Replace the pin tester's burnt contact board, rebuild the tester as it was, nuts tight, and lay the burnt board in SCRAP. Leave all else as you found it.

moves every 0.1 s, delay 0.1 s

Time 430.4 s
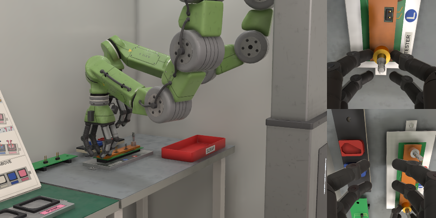C509 R455572661499600500585501448026t518479645i518520644m482520645r482480645e526525641 L446588619500600500585500447024t518520646i518480647m482480646r482521646e498543565

R531502479t500511497i500486496m500485495r500514495 Lt500490497i500514496m500514496r500486496
R522512485t500500501i500499500m500498500r500502500 Li500513496
R512517492t500505499i500491498m500491498r500509498 Li500514496
R505516497t500493503i500510504m500510504r500490504
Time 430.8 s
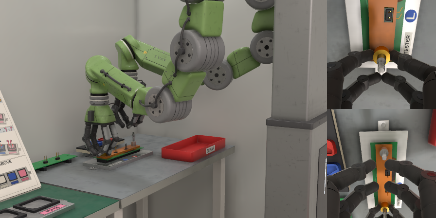C509 R466574653499600500585501447014t518483645i518514643m482513643r482487643e539529636 L446588619500600500585500447019t518517646i518482646m482493643r482508643e498543565

R501509499 Lt500493498i500511496m500500501r500501500
R501503499i500509503 Lt500496499i500507498m500496502r500505502
Lt500496499i500505498m500495502r500506502
Ri500501500m500502500
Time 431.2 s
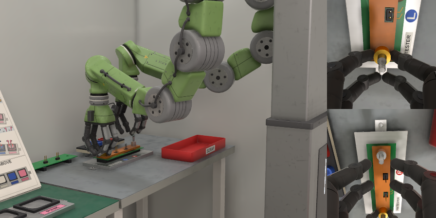C509 R467577653500600500585500447027t518478647i518521647m482521646r482479646e540531635 L445588619500600500585500447019t518518646i518483646m482491644r482510644e498543565

R501500500 L501499499r500502501
R501505500 L501496499
R501510500 L500491500
R501518500 L500483500
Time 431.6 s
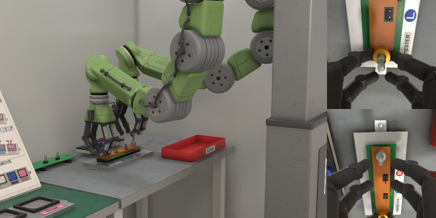C509 R467579653500600500585500447028t518478647i518522647m482522646r482478647e540532635 L446587619500600500585500447020t519518646i518482646m482489645r482513645e498543565

R501522500 L501476499
R501520499 L501472499
R501513499t500503500i500497500m500498500r500503500 L500472499t500495498i500508497m500501499r500498499
Rt500509500i500491500m500492500r500508500 L496477496t500494498i500509497m500503499r500497499
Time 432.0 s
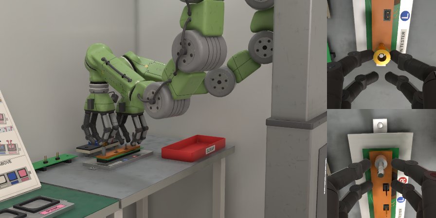C509 R467587653500600500585500447028t518478647i518522647m482522646r482478647e541535635 L445577619500600501585501447020t519518646i518482646m482488645r482513645e497540566

R501501500t500502499i500498499m500498499r500502499 L491485490t500493498i500510497m500504499r500496499
Rt500505498i500492498m500492498r500508498 L484500483t500492497i500512496m500504498r500495498
Rt500505500i500496500m500497500r500504500 L478514478t500491497i500513496m500504498r500495498
Rt500503501r500503501 L472525474
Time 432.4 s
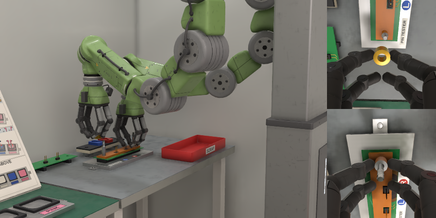C509 R467588653500600500585500447016t518484646i518516646m482515645r482485645e541535635 L440574614500600500585500447019t519517646i518483646m482493643r482509643e495537566

Rt500498500i500502500m500498501r500503501 L469529472t500490496i500514495m500504499r500497499
Rt500500499i500498499m500499500r500500501 L472532473t500494498i500508497m500505499r500496499
Rt500506498i500493498m500496499r500504498 L477531477i500504499
Rt500510497i500488496m500492496r500509496 L485528485t500506503i500493504m500494503r500506503
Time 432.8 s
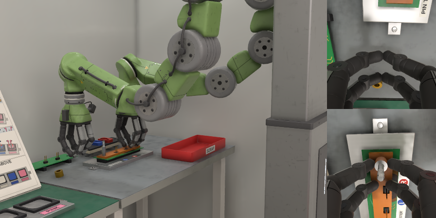C509 R467588653500600500585500447016t518484647i518516646m482513646r482488647e541535635 L428587603501600500585500447000t519508643i518495642m482494643r482507643e492541562

Rt500512496i500485494m500489495r500512494 L494519493i500491505m500492504r500507504
Rr500508496 Lr500506503
Rt500510496m500495498r500505498 Lt500501501i500496501e500492500
hold
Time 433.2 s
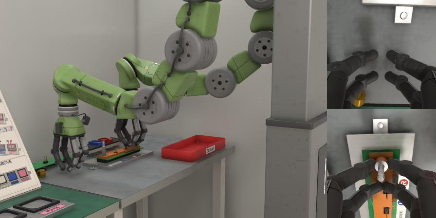C509 R467588653500600500585500447013t518486646i518514646m482507643r482495643e541535635 L425593601500600500585500447011t519514646i518487647m482487646r482514647e491542561

Rt500509497i500488496m500497499r500502499 Lm500499500
Rt500506498i500492498m500501501r500498501
Rt500505498i500494498m500503501r500497501
Rm500502501
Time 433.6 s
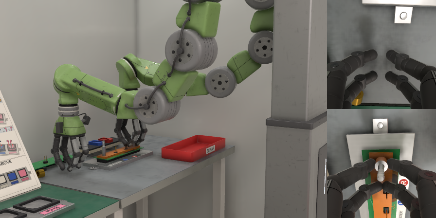C509 R467588653500600500585500447013t519486647i518515647m482508644r482493644e541535635 L425593601500600500585500447012t519514646i518486646m482486647r482514647e491542561

hold
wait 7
Lt500504500i500497500m500496500r500504500
Lt500509500i500491500m500491500r500509500
Lt500510500i500490500m500489500r500510500
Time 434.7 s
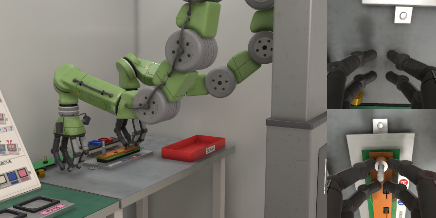C509 R467588653500600500585500447014t519485647i518515647m482510645r482492644e541535635 L426593601500600500585500447015t519516646i518485646m482484647r482516647e491542561

Lt500507500i500492500m500492500
hold
hold
hold
hold
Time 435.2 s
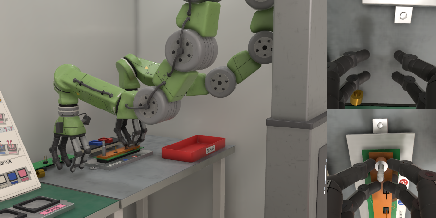C509 R467588653500600500585500447014t519485647i518515647m482510645r482492644e541535635 L426593601500600500585500447034t519525646i518475646m482475647r482525647e491542561

L494495497500503500500
L485490494500506500500
L472485489500511500500
L465483487500514500500
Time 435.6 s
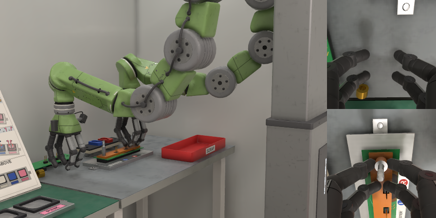C509 R467588653500600500585500447014t519485647i518515647m482510645r482492644e541535635 L421591599500600500581500442034t519525646i518475646m482475647r482525647e489541561

L468489488500513500500
L477497491500509500500
L490500495500505500500
L497499498
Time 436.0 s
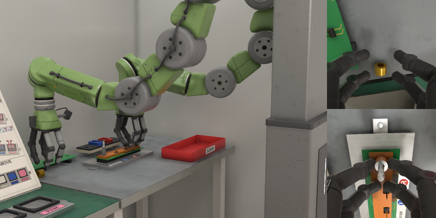C509 R467588653500600500585500447014t519485647i518515647m482510645r482492644e541535635 L409588595501600500571499430034t519525646i518475646m482475647r482525647e479536563

hold
Ri501492498m500499500r500501500
Rt500506498
Ri501492497
L501501499
L501504499500499501500
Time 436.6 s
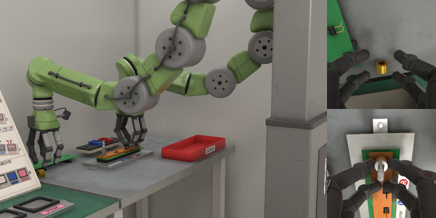C509 R467588653500600500585500447013t519485647i518515647m482509645r482492644e541535635 L409588594501600500570500429034t519525646i518475646m482475647r482525647e478536563

L501510499500498501500
L501515500500498500500
L501515499
L501511499
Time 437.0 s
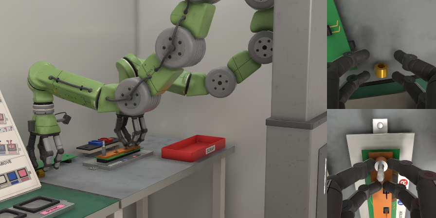C509 R467588653500600500585500447013t519485647i518514646m482509645r482493644e541535635 L409592594500600500572500430034t519525646i518475646m482475647r482525647e479537562

L501506500
hold
hold
L501499499
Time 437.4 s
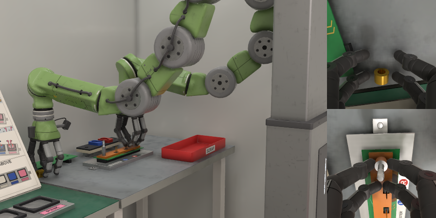C509 R467588653500600500585500447013t519485647i518515646m482509645r482493644e541535635 L409595594500600500572500431034t519525646i518475646m482475647r482525647e479537562

Lt500495500i500505500m500506500r500494500
Lt500489500i500511500m500511500r500489500
Lt500497499i500505499m500505499r500495499
Lt500499500i500501500m500501500r500498500
Lt500497500i500504500m500501500r500499500
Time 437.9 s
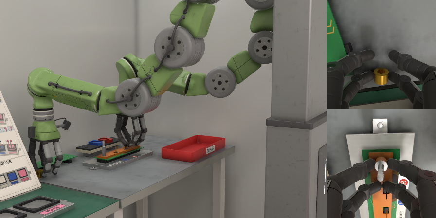C509 R467588653500600500585500447013t519485647i518515646m482509645r482493644e541535635 L409595594500600500572500431020t519518646i518482646m482481646r482518647e479537562

Lt500497500i500504499m500505499r500495499
Lt500494498i500509497m500510497r500490497
Lt500493497i500511496m500514495r500486495
hold
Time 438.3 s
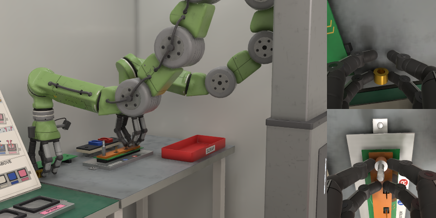C509 R467588653500600500585500447013t519485647i518515646m482509645r482493644e541535635 L409595594500600500572500431009t519514645i518488644m482483646r482517647e479537562

Ri501493498 Lr500487495
Li500502499
hold
Ri501492497
Ri501492497
Ri501492497
Ri501493498
Ri501493498
Ri501493498
Ri501492497
Ri501492497
Rt500507498i501492497r500501500
Ri501492497
Ri501492497m500499499
Ri502492497
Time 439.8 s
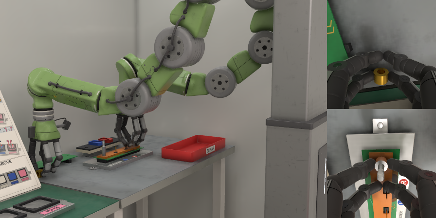C509 R467588653500600500585500447013t519485647i518515647m482509644r482493644e541535635 L409595594500600500572500431000t519509643i518495642m482483646r482516646e479537562

Ri502492497
Ri502492497
Ri502492497
Ri502492497
Ri502492497
Ri502492497
Ri502492497
Ri502492497
Ri502492497
Ri502492497
Ri502492497
Ri502492497
Ri502492497
Ri502492497
Ri502492497
Ri502492497
Rt499507497i502492497
Ri502492497
Ri502492497
Ri502492497r500501499
Ri502491497
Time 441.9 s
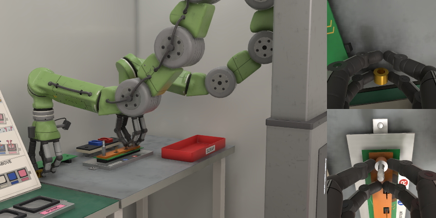C509 R467588653500600500585500447013t518486647i518515647m482508644r482493644e541535635 L409595594500600500572500431000t519509643i518495642m482483646r482516646e479537562

Ri502491497m500499500
Ri502491497
Rt500508497i502491496r500501499
Rt500509497i502489496m500497499r500503499
Rt500510496i502488495m500496498r500504498
Ri502488495
Rt500511496i502486495m500495498r500505498
Ri502487495
Ri502487495
Ri502487495
Ri502487495 L501495500
Ri502487495 L501488500
Ri502487495 L502484500500508500500
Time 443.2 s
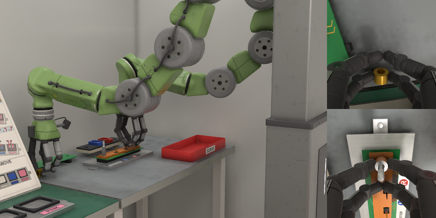C509 R467588653500600500585500447012t518486647i518514646m482507644r482494643e541535635 L409594594500600500572500431000t519509643i518495642m482483646r482516646e479537562

Ri502487495 L504483501500524500500
Ri502487495 L506487501500539500500
Ri502487495 L507492502500549500500
Ri502487495 L507496502500554500500
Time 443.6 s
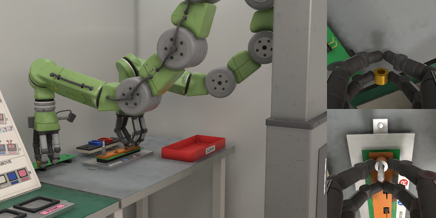C509 R467588653500600500585500447012t518486647i518514646m482507644r482494643e541535635 L410589595500600500540500408000t519509643i518495642m482483646r482516646e480537562

Ri502487495 L508497502500556500500
Ri502487495 L508496502500556500500
Ri501487495 L508497502500556500500
Ri501487495 L507497502500556500500
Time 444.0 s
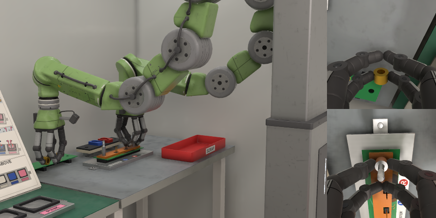C509 R467588653500600500585500447012t518486647i518514646m482507644r482494643e541535635 L413587596500600500463500407000t519509643i518495642m482483646r482516646e482536562

Ri501487495 L507497502500556500500
Ri501487495 L508496502500556500500
Ri501487495 L508496502500555501500
Ri501487495 L508497502500555500500
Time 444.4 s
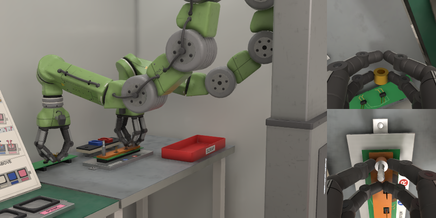C509 R467588653500600500585500447012t518486647i518514646m482507644r482494643e541535635 L416586597500600500407500462000t519509643i518495642m482483646r482516646e483535562

Ri501487495 L508497502500556500500
Ri501487495 L507496502500556500500
Ri501487495 L508497502500556500500
L507496502501555500500
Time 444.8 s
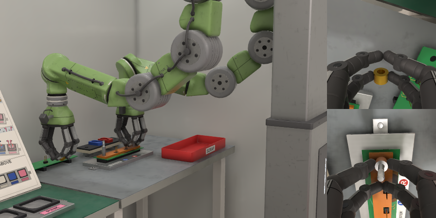C509 R467588653500600500585500447012t518486647i518514646m482507644r482494643e541535635 L418585598500600500408500540000t519509643i518495642m482483646r482516646e486534562

L508497502501555500500
L508497501500555500500
L507497502500553500500
L506497502500544500500
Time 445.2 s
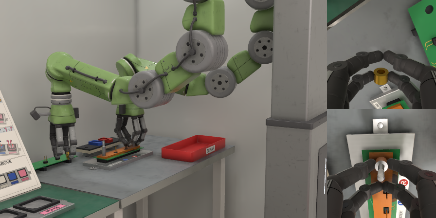C509 R467588653500600500585500447012t518486647i518514646m482507644r482494643e541535635 L421584599500600500464500593000t519509643i518495642m482483646r482516646e488532561

L505498501500531500500
L504498500500519504500
L503498499501508510500
L504498499501502515500
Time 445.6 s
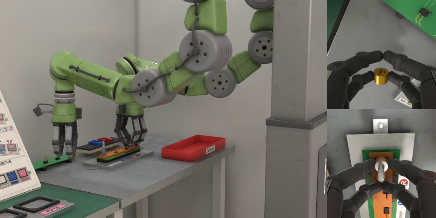C509 R467588653500600500585500447012t518486647i518514646m482507644r482494643e541535635 L423584599497600500504500600000t519509643i518495642m482483646r482516646e490532561

L504498499501499518500
L504498500501499518500
L504499500501500517500
L504500500501500517500
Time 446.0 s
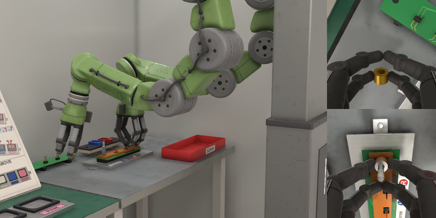C509 R467588653500600500585500447012t518486647i518514646m482507644r482494643e541535635 L423583599472596501504500600000t519509643i518495642m482483646r482516646e501537556

L505502499501500517500
L504502499501500518500
L505503499501500518500
L505504499501500517500
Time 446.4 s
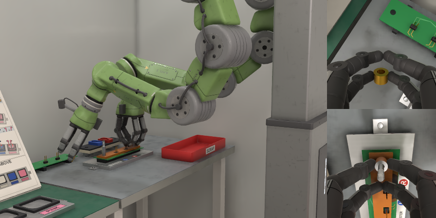C509 R467588653500600500585500447012t518486647i518514646m482507644r482494643e541535635 L424584599449586502504500600000t519509643i518495642m482483646r482516646e512541549

L505505499501500517500
L504505499501500518500
L504506499501500518500
L505507499501500517500
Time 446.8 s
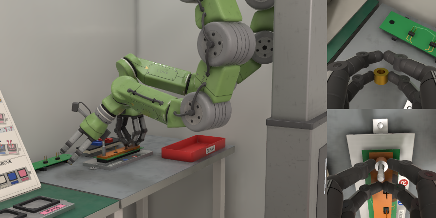C509 R467588653500600500585500447012t518486647i518514646m482507644r482494643e541535635 L425585599430571503504500600000t519509643i518495642m482483646r482516646e521544542

L505507499501500517500
L504508500501500516500
L504509500501500514500
L503509500500500510500
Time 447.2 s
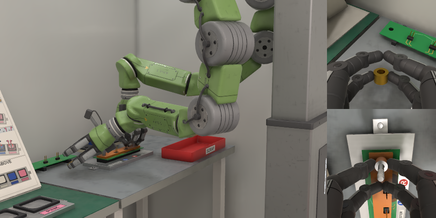C509 R467588653500600500585500447012t518486647i518514646m482507644r482494643e541535635 L426588599415553503504500600000t519509643i518495642m482483646r482516646e525545536

L502509499500500505500
L501507499t500502501i500498501m500511496r500489496
Lt500508502i500490503m500503498r500498498
L501500500t500515503i500482504m500493500r500507500
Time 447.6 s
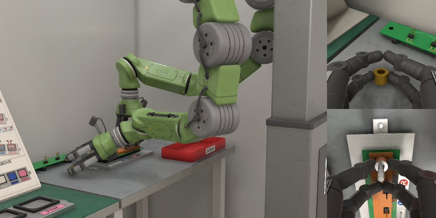C509 R467588653500600500585500447012t518486647i518514646m482507644r482494643e541535635 L426592599412547503504500600001t519510644i518493643m482483646r482516646e525546535

Lt500515502i500481503m500490500r500510500
Lm500490501r500510501
Lm500495500r500506500
Lr500502500
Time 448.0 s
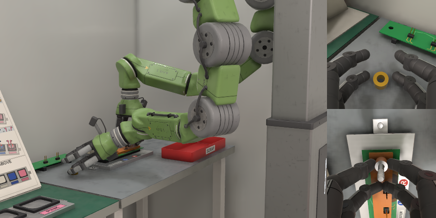C509 R467588653500600500585500447012t518486647i518514646m482507644r482494643e541535635 L426592599412547503504500600036t519526646i518474646m482473647r482526647e525546535

hold
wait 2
R501496499 L499496499500500493500
R501491499 L497493499499500486500
R501482499 L496490500499500482500
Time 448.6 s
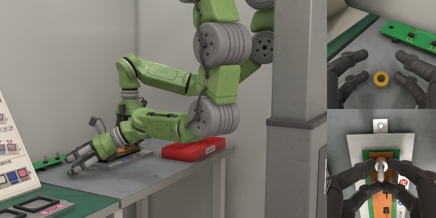C509 R467588653500600500585500447013t518486647i518514646m482507644r482494643e541535635 L426592599414550503504500600038t519527646i518473646m482473646r482527646e525546535

R501475499 L497492500499500481500
R501470499 L497491500500500481500
R502470501 L497492500499500481500
R506475508 L497492500499500481500
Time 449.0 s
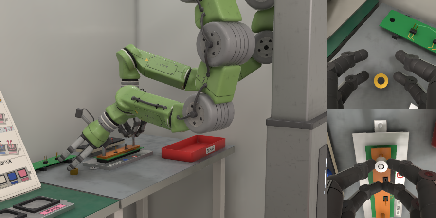C509 R467579653500600500585501447013t518486647i518514646m482507644r482494643e541532635 L425589599430571503504500600038t519527646i518473646m482473646r482527646e522544541

R512483517 L497492500499500481500
R518498528t500506498i500491497m500494498r500506498 L497493500499500481500
R522512536m500493498 L497493501499500481500
R524525540t500496502i500504502m500504502r500496502 L497493501499500481500
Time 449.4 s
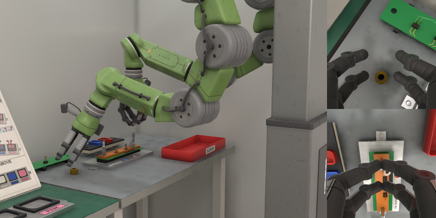C509 R471572660499600500585501447000t518494644i518506644m482507644r482495643e542529637 L424587599451587502504500600038t519527646i518473646m482473646r482527646e513542549

R523532538t500495502i500505503m500504503r500494503 L497493500499500481500
R521535533 L497494499499500481500
R515526522 L498496499499500486500
R507511509
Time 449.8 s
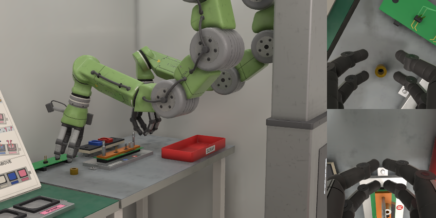C509 R480584676500600500585500447005t518489646i518510646m482511647r482490646e547534640 L423584599477597501504500600038t519527646i518473646m482473646r482527646e501537556

hold
hold
R501499499500500500500 L501498499500500498500
L500497500500500495500
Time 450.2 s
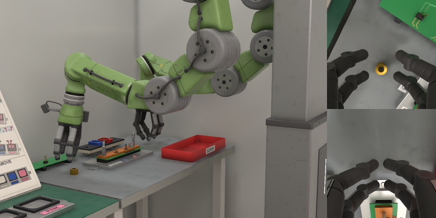C509 R482587678500600500585500447006t518489646i518511647m482511647r482489647e548535641 L423584599482598501504500600038t519527646i518473646m482473646r482527646e498536557

L499496500500500489500
L499496500499499485500t500502500i500498500m500498500r500502500
L501495502500493489500
L504494504500485496500
